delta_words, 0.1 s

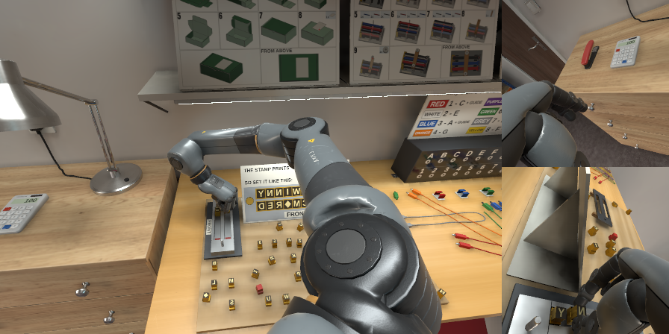R -79 555 507, 1 100 1, 95 0 -30, 0, tips 16 35 123, 24 58 124, 6 45 63, -14 43 56. L -534 312 79, 0 100 0, 78 0 -63, 96, tips 17 13 122, 29 -106 123, 6 -107 125, -18 -107 121. Base. Head -51 38. Camera 1495, 0 61 79, 100 0 0

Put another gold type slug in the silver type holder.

R down 1 away 2 tipaway 0t504511497i499488496m500500500r500500500 L right 0 B500500500 E501500
